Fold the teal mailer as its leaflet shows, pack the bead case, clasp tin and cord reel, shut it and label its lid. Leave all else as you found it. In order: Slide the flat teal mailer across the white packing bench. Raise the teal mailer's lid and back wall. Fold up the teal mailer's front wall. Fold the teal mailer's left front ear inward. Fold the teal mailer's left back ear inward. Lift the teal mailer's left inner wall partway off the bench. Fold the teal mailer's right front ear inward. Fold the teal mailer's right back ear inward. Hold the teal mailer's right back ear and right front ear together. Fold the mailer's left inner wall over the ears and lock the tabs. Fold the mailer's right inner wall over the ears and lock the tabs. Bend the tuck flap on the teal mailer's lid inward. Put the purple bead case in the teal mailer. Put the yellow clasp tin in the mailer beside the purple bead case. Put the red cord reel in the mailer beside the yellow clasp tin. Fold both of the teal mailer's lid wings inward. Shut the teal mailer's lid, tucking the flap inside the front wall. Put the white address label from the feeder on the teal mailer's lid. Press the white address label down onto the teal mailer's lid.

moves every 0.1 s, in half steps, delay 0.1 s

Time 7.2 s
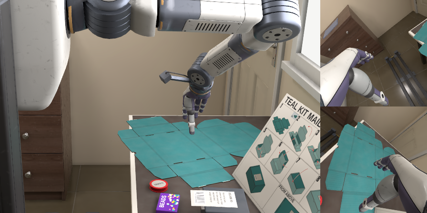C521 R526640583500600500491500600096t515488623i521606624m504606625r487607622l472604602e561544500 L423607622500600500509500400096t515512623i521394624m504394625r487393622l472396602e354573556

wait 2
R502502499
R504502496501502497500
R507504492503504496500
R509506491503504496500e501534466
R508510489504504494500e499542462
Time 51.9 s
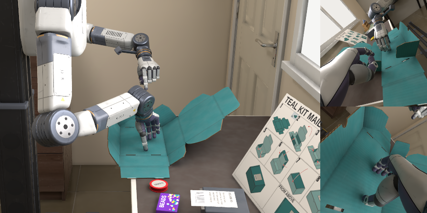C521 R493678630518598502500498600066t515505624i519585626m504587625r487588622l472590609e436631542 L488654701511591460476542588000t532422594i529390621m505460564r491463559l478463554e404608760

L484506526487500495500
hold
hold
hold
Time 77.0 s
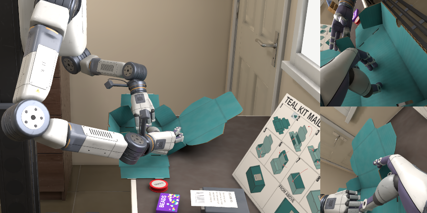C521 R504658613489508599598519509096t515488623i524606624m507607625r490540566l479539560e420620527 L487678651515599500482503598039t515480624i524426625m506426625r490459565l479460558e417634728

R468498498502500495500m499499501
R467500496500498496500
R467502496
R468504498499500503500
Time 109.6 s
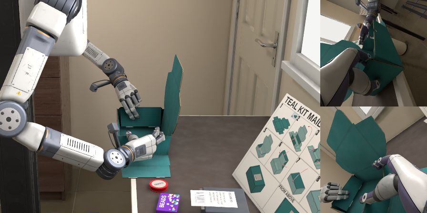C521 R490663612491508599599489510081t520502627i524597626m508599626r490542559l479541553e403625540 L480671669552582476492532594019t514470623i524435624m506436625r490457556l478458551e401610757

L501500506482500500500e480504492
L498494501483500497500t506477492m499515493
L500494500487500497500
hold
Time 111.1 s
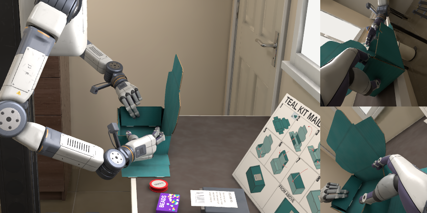C521 R490663612491508599599489510082t520501626i524597626m508599626r490542559l479541553e403625540 L480670671553578467492543590019t514470623i524436624m508436626r490457556l478458551e399610757

L500502491510500502500e537486522
L500498487512500501500e530492516
L502496486513500500500e498512492
L501498484514500502500t507483495i498508498m498509495
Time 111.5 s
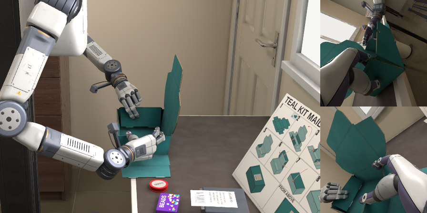C521 R490663612491508599599489510082t520501626i524597626m508599626r490542559l479541553e403625540 L480671669552581473492537593019t516471623i524437624m507437625r490457556l478458551e404608761

L501500488516498501500t506488497i498506499m499507497
L502502490516498501500t503494499i499503500m500503499
L503504492517498503500t499499500i501500500m501499501
L503504492517500503500t499500499i501497500m501496501
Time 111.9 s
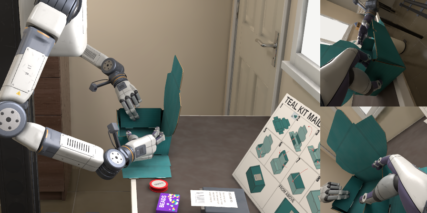C521 R490663612491508599599489510081t520502627i524597626m508599626r490542559l479541553e403625540 L480671668552584482492525596021t517474624i523437624m507438624r490457556l478458551e398614754

L502506490517500503500t499498499i501498500m500497501
L502502490513500505500t499498499i500498500m500498500
L501496493504500507500t499498499i500498500m500498500
Lt499501500i500492501m500492500r500502503l501502502
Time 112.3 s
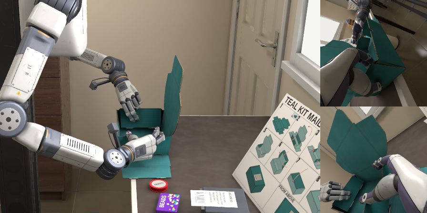C521 R490663612491508599599489510081t520502627i524597626m508599626r490542559l479541553e403625540 L481671666549586491491516598029t516478624i523433624m507435625r490457556l478458551e395620746

L500500500501500502500t499498500i500494501m499496500r500502506l501503503
L499504503505500497500t499496500i500496501
L498506505507500496500i500502500m499504500r500500507l500500506
L498508505507500496500t500488498i499509499m499508498r500500503l500499504
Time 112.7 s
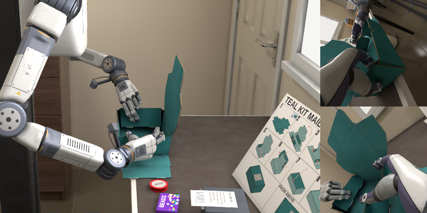C521 R490663612491508599599489510082t520502627i524597626m508599626r490542559l479541553e403625540 L480671666550586492491514599034t516478624i523427625m506430625r490460561l479461554e395620745

L501508506508500498500t502478494i499514497m499512496r500499499l500499500
L501506506506500499500t503472490i499516495m500514494r500500497l501499498
L501502506504500500500m500512495r500500497l501499498
L500500509t504475492i498515496m500514495r500500497l501499498
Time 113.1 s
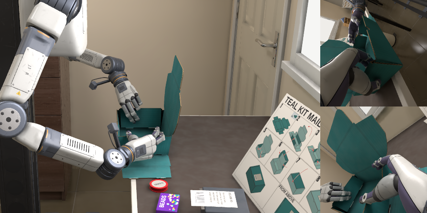C521 R490663612491508599599489510081t520502627i524597626m508599626r490542559l479541553e403625540 L480672668551586496491510599021t515470623i524433624m506435624r490459561l479460555e394620744

L500500509503500501500m499515494l500499498
L501500506512500501500t503477492r500499497l500500498
L501504502526500503500i498516495r500499497l500500498
L502504499526498503500
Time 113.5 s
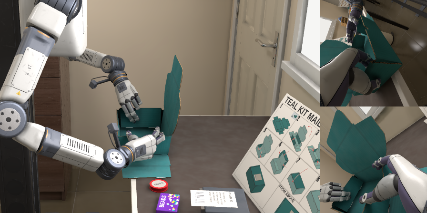C521 R490663612491508599599489510081t520502627i524597626m508599626r490542559l479541553e403625540 L480672669550586500492505600020t515469623i523433625m506436625r490459558l478459553e393620744

R502504499
Lt503476491i499514496r500499499l500499499
L501506506503500501500
hold
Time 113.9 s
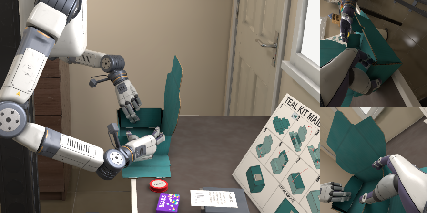C521 R490663611491508599599489510081t520502627i524597626m508599626r490542559l479541553e403625540 L480672668549587508491496600020t516470624i523434625m506437624r490458557l478459552e393624739

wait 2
Lm500513495
L500504504500500500500
L501504506491500500500
L499502507479500499500
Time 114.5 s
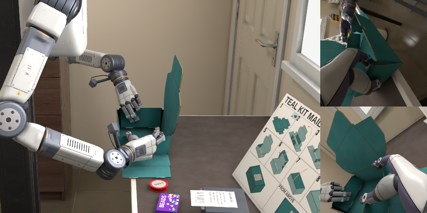C521 R490663611491508599599489510081t520502627i524597626m508599626r490542559l479541553e403625540 L480672669550586507491496600020t517470624i523434625m507437624r490457556l478458551e393624739

L500500509475500499500
L500498509472500498500
L501496506472500498500
L500494504470500497500t503474490i498518494m498517493
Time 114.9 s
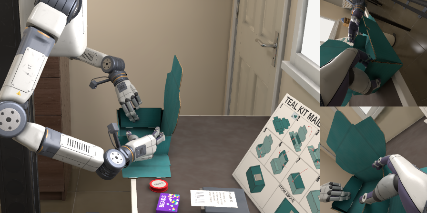C521 R490663612491508599599489510082t520502627i524597626m508599626r490542559l479541553e403625540 L480671669551586491492515599019t515469623i523434625m507436625r490457556l478458551e396616750

L499494503470500497500
L500496504470500499500e560448559
L504500507475498499500e504486513
L502500508479498499500e452518470
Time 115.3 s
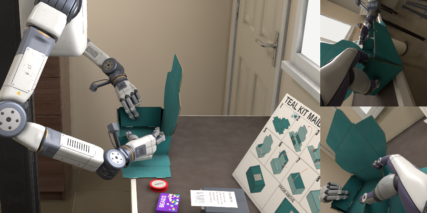C521 R490663612491508599599489510081t520502627i524597626m508599626r490542559l479541553e403625540 L480670669552582476492533594017t514469623i524436625m506437626r490457556l478458551e403609760

L496496502481500498500t507475491i497515495m499518491e439528457
L498494501487500497500
L502498499
hold
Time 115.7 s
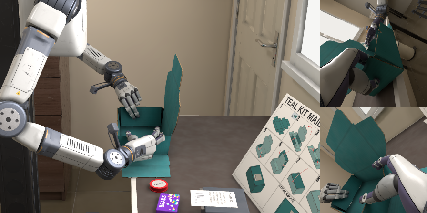C521 R490663611491508599599489510082t520502626i524597626m507599626r490542559l479541553e403625540 L480670670553578468492543590016t512468623i523436625m506436627r490457556l478458551e395612754

Lt509475491m499519490
hold
hold
L500500496505500502500
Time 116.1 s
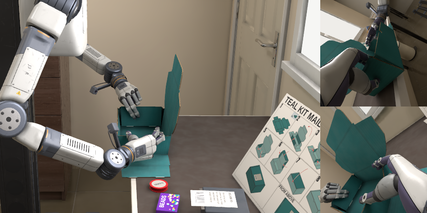C521 R490663612491508599599489510082t520502626i524597626m508599626r490542559l479541553e403625540 L480670670553578467492543590016t513468623i523437625m507436626r490457556l478458551e395612754

L500500491512500501500t510477492i499514495m498518491
L501500488516502501500t510480494i499512496m498517492
L500500487516502501500t508483495i499509496m498513493e527498509
L501498484516500501500t502492498i499503499m499505498e500516487
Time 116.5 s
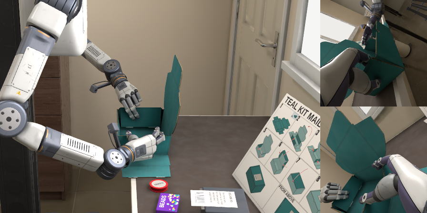C521 R490663612491508599599489510082t520502626i524597626m508599626r490542559l479541553e403625540 L480671670552582476492533594017t515471624i524438625m507439626r490457556l478458551e402609758

L501498484516498501500t498498499i499499500m501498500
L503502487517498503500t498500499i499496501m501495501
L502504490519500502500t499497499i500499501m501497501
L503502492517500503500t499498499i500498500m500497500
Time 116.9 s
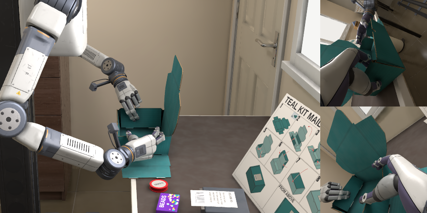C521 R490663612491508599599489510082t520502626i524597626m508599626r490542559l479541553e403625540 L480671667551585486492521597025t514475624i523434625m508435626r490457556l478458551e397616751

L503500492513500503500t500500499i500496500m500495500
L503498492505500506500t500506499i500489499m499489499r500501504l500500503
L501494493499500507500t501502500i501492500m499495500l501502505
L500496496t501503501i501493500m499497500r500503504l500501503
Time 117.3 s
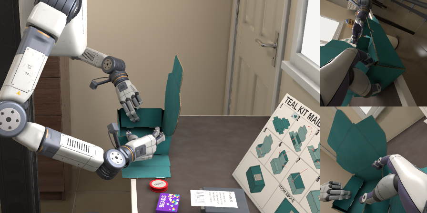C521 R490663612491508599599489510082t520502626i524597626m508599626r490542559l479541553e403625540 L481671666549587491491516598038t514481624i523427625m507428626r490458558l478458553e396619747

L500502500502500499500i501496500m499504500r500501507l501502506
L499506503507500496500t501490499i500503500m499505498r500501505l501501504
L498508505509500496500t502477495i499512498m500510496r500499501l501500501
L499508507507500496500t502478495r500500497l500500497
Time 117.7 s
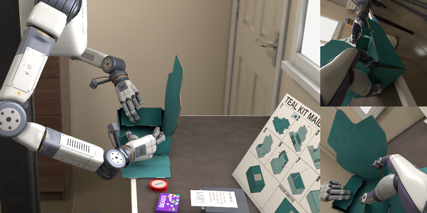C521 R490663612491508599599489510082t520502626i524597626m508599626r490542559l479541553e403625540 L480671666549587493491514599038t514480624i524424625m506430625r490460565l479461559e396619746

L499506507506500499500t502480495i499510498m500509497
L500504504506500499500t502483496i500508499m499508498r500500497l500500498
L500502504504500500500t502484496i500508499m499509498r500500497l501499498
L501500506t502483495i499509498m499510497l501499498
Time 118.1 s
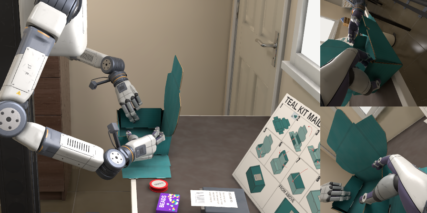C521 R490663612491508599599489510082t520502626i524597626m508599626r490542559l479541553e403625540 L480672668551586496491509599021t515470623i523432624m506435623r490460561l479460556e395619746

L502500508503500501500t502481494i499511498m500512497r500499498l500499498
L502502504513500500500t502480493i499512497m500513495r500499498l500499498
L500506500526500503500t503479493i499513497m500514495
L500506500524498504500t502478492i498513496m499515494r499499498l500499498
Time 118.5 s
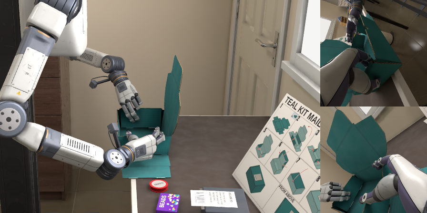C521 R490663612491508599599489510081t520502627i524597626m508599626r490542559l479541553e403625540 L480672669550586501491504600018t515468623i524433625m506436624r490459559l479459553e394620745

Lt502476491i498513496
L500506504505500502500
Lt502474490m500513495r500499499
hold
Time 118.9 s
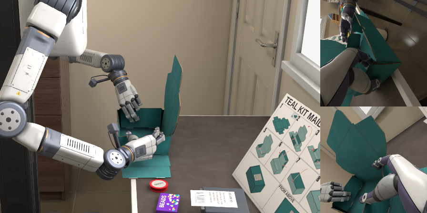C521 R490663611491508599599489510081t520502627i524597626m508599626r490542559l479541553e403625540 L480672669549587508491496600018t515468624i523434624m505437624r490458557l478458551e394623740

hold
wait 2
L500506504498500501500
L501504506488500499500
L500502509479500497500
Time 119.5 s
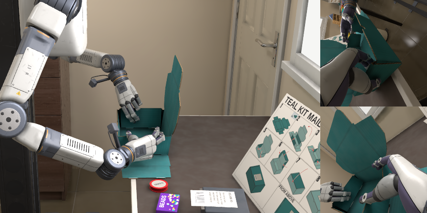C521 R490663611491508599599489510081t520502627i524597626m508599626r490542559l479541553e403625540 L480672669550587506491498600018t515468624i523434624m506437624r490458556l478458551e394623741

L500500509472500498500e503468543
L500498509472500498500e511464546
L501496506470500499500t502477491i499514496m499515494r500499499e523460551
L500494504470500497500
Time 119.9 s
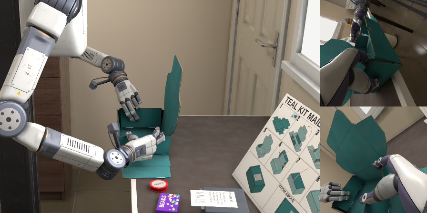C521 R490663611491508599599489510081t520502627i524597626m508599626r490542559l479541553e403625540 L480671669551585491492516598016t514466623i523434625m506436625r490458556l478458551e395617749

L501494502470500497500
L503498505474500497500e553458554
L502500508478500500500e496494504
L501498506479498499500t506479491m500517491e449518469
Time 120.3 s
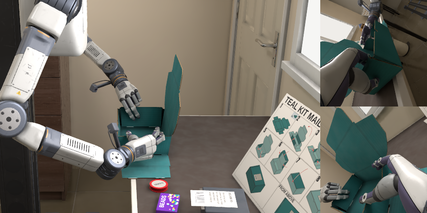C521 R490663612491508599599489510081t520502627i524597626m508599626r490542559l479541553e403625540 L480671670552581475492534594015t511465622i524435625m505435626r490457556l478458551e404608760

L496494502481500498500
L498494501487500497500e476510483
Lt507480493m499519490
hold
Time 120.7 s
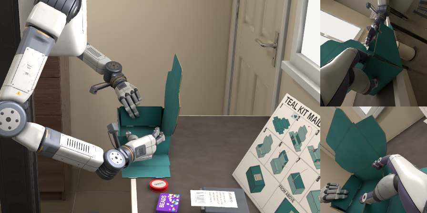C521 R490663611491508599599489510081t520502627i524597626m508599626r490542559l479541553e403625540 L480670670553578467491544590015t511465622i524435625m507435626r490457556l478458551e396611755

hold
L501502493507502501500t508481493
L502502490514502502500t508482494i497512496m497518491e548482530
L501500488516502501500t508484495i498510497m497516492e541486524
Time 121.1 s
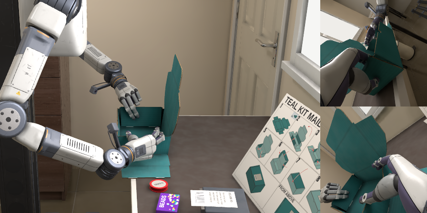C521 R490663611491508599599489510081t520502626i524597626m508599626r490542559l479541553e403625540 L480671670553579470492540591015t512466622i524436625m508436626r490457556l478458551e398610757

L500498487514500502500t506487496i498507497m498512494e518500505
L501496484514500502500t502494498i500502499m501504498e491520482
L502498486516500501500t500499499i501498500m501498501e471532463
L501502488519500502500t499501500i501496501m501495501e464538455
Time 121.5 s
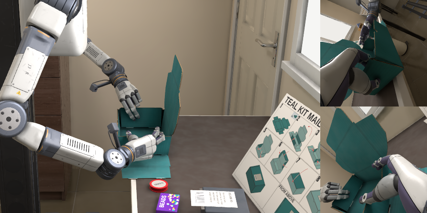C521 R490663612491508599599489510081t520502626i524597626m508599626r490542559l479541553e403625540 L480671668552583479492529595018t513469623i523436624m506437625r490457556l478458551e403610759

L500504491519498502500t499498499i500498500m501497500
L502504490517498503500t499498499i500498500m501497500
L502502490513500503500t500501499i500496500m501493500r500501501l500500501
L503496492505500506500t501506500i500491500m500491500r500502504l500502503
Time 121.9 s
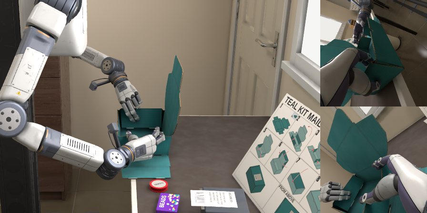C521 R490663612491508599599489510082t520502626i524597626m508599626r490542559l479541553e403625540 L481671667551585490491517598027t513474623i524432625m507433626r490457556l478458551e397617750

L502494495499500507500t502505500m499495499l500501503
Lt503504500i500494500m499499499r500501506l501502505
L498502501502500499500t502501501m499505500r500501507l501501506
L497506504507500496500t501489499i499505500m499505499r500501505l501501504
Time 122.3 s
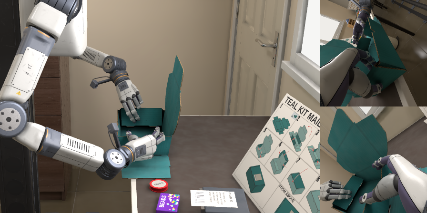C521 R490663612491508599599489510082t520502626i524597626m508599626r490542559l479541553e403625540 L481670666548587490491517598041t515481624i524423625m507426625r490459562l478460556e398618748

L498508505509500496500t501486498i499507499m500505498r499500500l501500500
L499508507507500496500t500492499i500505500m500502499r500500497l500500498
L500506504508500498500t501494499i500504499m500503499l500500498
L500504504t501494500i500505500m500503500r500499498l500499498
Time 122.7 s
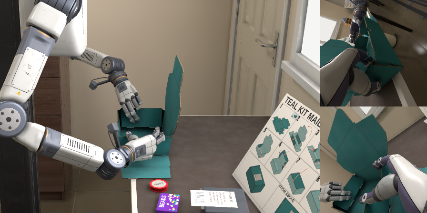C521 R490663612491508599599489510082t520502626i524597626m508599626r490542559l479541553e403625540 L480672668551586495491511599029t515473623i524426625m506430624r490460563l479461557e395619746

L499502507504500500500t501494499i499506499m500505499r500499498
L500500509503500501500t501493499i499506500m500505499
L500500509503500501500t501492498i499508499m500507498l500500499
L502502504514500502500t501492498m500508498
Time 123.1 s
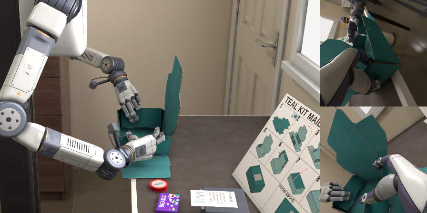C521 R490663611491508599599489510082t520502626i524597626m508599626r490542559l479541553e403625540 L480672668550586497491509599023t515469623i523429625m506432624r490459561l479460556e395619746

L500504500526500503500t501491498i500509498m499508498r500499499
L501504497523500502500t502489497m499508498l501500499
L502504499512500501500t502487496i500508498
Lt502485496i499508498m500508498r500500499
